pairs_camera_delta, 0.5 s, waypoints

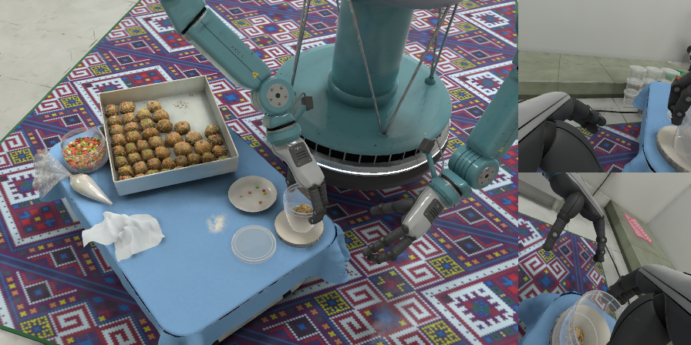R 88 56 1039, -1 70 72, 52 62 -59, 73, tips 15 4 125, 21 92 126, 4 92 125. L 223 114 1028, -74 32 59, 24 -70 68, 95, tips 15 8 124, 21 -102 125, 4 -102 126. Camera 851, 2 -70 -72

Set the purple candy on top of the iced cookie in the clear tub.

R: position x=+0 y=+0 z=+0 rotation rx=+0.1 ry=+0.1 rz=+0.1 grip=+7 thumb thumb_x=+0 thumb_y=-4 thumb_z=+0 index index_x=+0 index_y=+4 index_z=+0 middle middle_x=+0 middle_y=+4 middle_z=+0 | L: position x=+0 y=+0 z=+0 grip=-1 thumb thumb_x=+0 thumb_y=+0 thumb_z=+1 index index_x=+0 index_y=+0 index_z=+0 middle middle_x=+0 middle_y=+1 middle_z=+0
